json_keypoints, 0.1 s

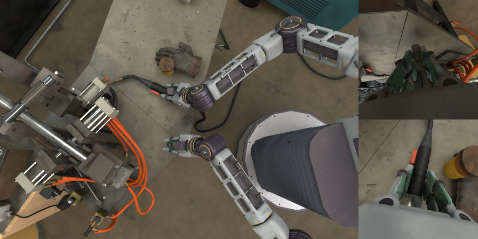R 632 -426 34, 46 -36 -81, -62 -79 0, 34. L 671 -208 65, 61 -17 -77, 23 97 -3, 20. Camera 639 -174 1082, -2 -13 -99, -98 20 0
{"right": {"points": [576.9, -383.0, 131.4, 648.9, -405.2, 34.2, 615.7, -447.6, 34.2]}, "left": {"points": [597.7, -187.3, 157.6, 675.2, -189.0, 63.9, 666.0, -227.5, 65.3]}}

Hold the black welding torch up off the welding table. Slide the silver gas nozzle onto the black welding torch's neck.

{"right": {"points": [573.5, -368.1, 153.4, 631.2, -410.5, 56.7, 616.9, -424.4, 56.3]}, "left": {"points": [598.3, -185.5, 190.2, 664.3, -199.6, 90.5, 660.9, -219.6, 93.2]}}
